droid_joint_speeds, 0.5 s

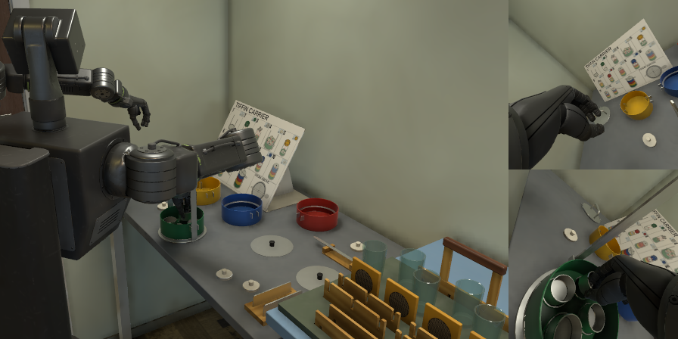R joints 84 18 -116 91 37 -58 87, 565 -23 51, 6 -9 -99, 98 19 4, 0, tips 12 34 105, 19 45 105, 5 46 105, -9 36 47, -18 35 43. L joints 111 43 -110 100 63 -50 60, 623 139 300, 20 -5 -98, -96 21 -21, 12, tips 12 -27 105, 20 -51 105, 5 -51 105, -8 -33 56, -18 -32 50. Torso joints 745. Base. Camera -788 -715 820, 88 30 -38, 33 -94 2

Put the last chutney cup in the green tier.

[-0.03, -0.05, -0.05, -0.01, -0.16, -0.06, 0.10, 1.00, 0.000, 0.000, 0.000, 0.000, 0.000, 0.000, 0.000, 0.000, 0.000, 0.000, 0.000, 0.000, 0.000, 0.000, 0.000, 0.00, 0.00, 0.00, 0.00, 0.00, 0.00, 0.00, 0.85, 0.000, 0.000, 0.000, 0.000, 0.000, 0.000, 0.000, 0.000, 0.000, 0.000, 0.000, 0.000, 0.000, 0.000, 0.000, 0.001, 0.000, 0.000, 0.000]
